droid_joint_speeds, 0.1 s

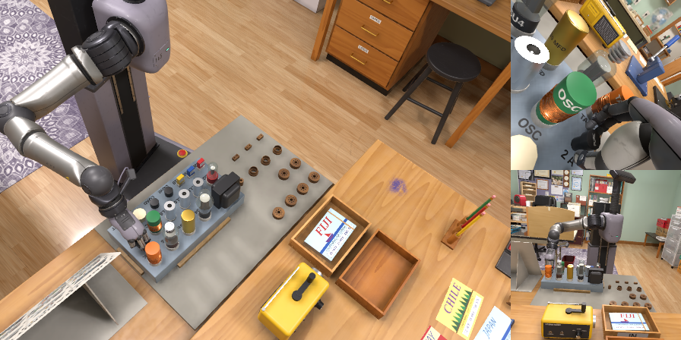R joints 120 122 61 114 -115 -59 16, 349 -479 93, -2 0 -100, 95 -31 -2, 26, tips 12 20 105, 20 58 105, 5 59 106, -8 34 53. Torso joints 684. Base. Camera 723 -791 1089, -17 54 -82, 89 44 11

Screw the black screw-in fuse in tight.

[0.02, -0.20, -0.03, -0.39, 0.74, -0.13, -1.21, 0.80, 0.004, 0.011, 0.000, 0.000, -0.017, 0.000, 0.000, 0.000, 0.000, 0.000, 0.000, 0.000, 0.000, 0.000, 0.000, 0.00]
